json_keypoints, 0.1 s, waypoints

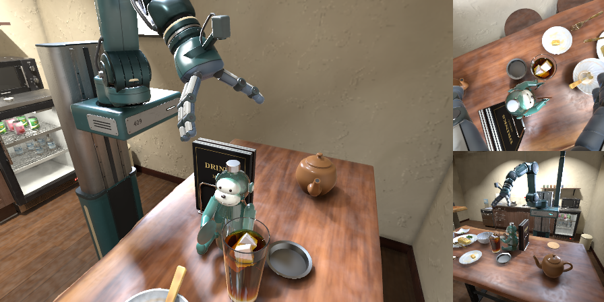R 521 -205 334, 60 -11 -79, -31 -94 -10, 106, tips 0 -80 111, 10 79 113, -10 79 113. Camera 676 -537 463, -39 80 -45, 90 44 0
{"arm": {"points": [449.0, -191.0, 428.8, 541.0, -145.1, 340.6, 501.7, -264.0, 327.6], "thumb": [0.0, -79.8, 111.4], "index": [9.7, 78.7, 112.9], "middle": [-9.7, 78.7, 112.9]}}

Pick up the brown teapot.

{"arm": {"points": [455.0, -155.7, 416.0, 539.7, -102.1, 324.9, 515.5, -225.4, 316.9], "thumb": [0.0, -79.7, 111.1], "index": [9.7, 79.3, 113.0], "middle": [-9.7, 79.3, 113.0]}}
